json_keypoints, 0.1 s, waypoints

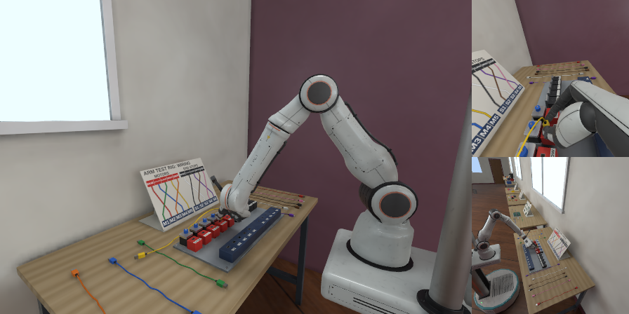R 655 -21 85, 68 -11 -73, -16 -99 1, 2, tips 18 50 176, 23 81 178, 9 64 89, -14 62 79, -32 59 72. Base. Camera 106 748 533, 52 -83 -19, -85 -53 2
{"arm": {"points": [573.4, -7.2, 172.5, 656.2, -10.1, 85.1, 652.9, -31.3, 85.3], "thumb": [17.9, 49.6, 176.3], "index": [23.0, 81.0, 178.2], "middle": [9.4, 63.9, 88.7], "ring": [-14.2, 61.5, 79.0], "little": [-31.5, 59.5, 71.9]}, "base": [0.0, 0.0, 0.000]}

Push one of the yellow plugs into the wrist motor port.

{"arm": {"points": [573.5, -7.3, 176.7, 656.1, -10.8, 89.1, 653.0, -30.6, 89.3], "thumb": [21.8, 72.2, 168.3], "index": [26.0, 59.8, 170.1], "middle": [9.4, 64.0, 89.3], "ring": [-14.7, 61.2, 79.3], "little": [-30.9, 59.3, 71.8]}, "base": [0.4, -0.6, 0.000]}
